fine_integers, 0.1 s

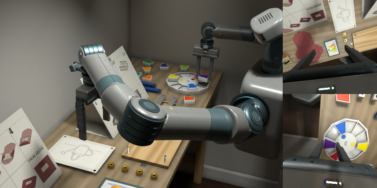R 499 -551 69, 0 0 -100, 99 15 0, 53. L 515 423 279, 0 0 -100, 0 -100 0, 128. Base. Camera -204 1402 1052, 43 -77 -47, -87 -49 2
49854,-55084,6921,20509,23787,43,5283,51463,42301,27854,31409,17,-36,12800,0,0,0

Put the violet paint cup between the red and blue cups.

49808,-55148,6015,20514,23786,50,4884,51451,42291,27862,31405,18,-20,12800,-21,0,2
